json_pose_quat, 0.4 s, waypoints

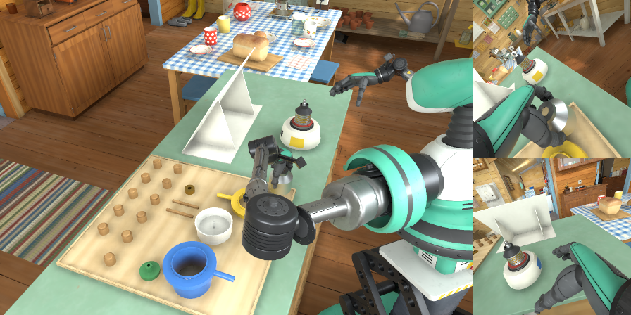R 650 -106 140, -27 71 -65, 92 39 4, 96, tips 15 -12 123, 21 106 124, 4 106 125, -13 107 122, -28 104 102. L 384 287 77, 4 -4 -100, -64 77 -6, 67, tips 15 -7 124, 24 -89 125, 6 -89 125, -10 -40 65, -21 -39 59. Base. Camera -385 715 858, 73 -27 -63, -35 -94 0
{"right": {"position": [0.650, -0.106, 0.140], "rotation": [0.339, -0.495, -0.762, -0.244], "gripper": 0.096, "thumb": [0.015, -0.012, 0.123], "index": [0.021, 0.106, 0.124], "middle": [0.004, 0.106, 0.125], "ring": [-0.013, 0.107, 0.122], "little": [-0.028, 0.104, 0.102]}, "left": {"position": [0.384, 0.287, 0.077], "rotation": [0.015, -0.339, 0.940, -0.025], "gripper": 0.067, "thumb": [0.015, -0.007, 0.124], "index": [0.024, -0.089, 0.125], "middle": [0.006, -0.089, 0.125], "ring": [-0.010, -0.040, 0.065], "little": [-0.021, -0.039, 0.059]}, "base": [0.000, 0.000, 0.000]}

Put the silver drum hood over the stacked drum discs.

{"right": {"position": [0.649, -0.105, 0.139], "rotation": [0.336, -0.497, -0.763, -0.240]}, "left": {"position": [0.385, 0.286, 0.098], "rotation": [-0.003, -0.340, 0.941, 0.000], "gripper": 0.050, "thumb": [0.017, -0.039, 0.119], "index": [0.023, -0.071, 0.124], "middle": [0.006, -0.074, 0.123], "ring": [-0.010, -0.040, 0.061], "little": [-0.020, -0.039, 0.055]}}
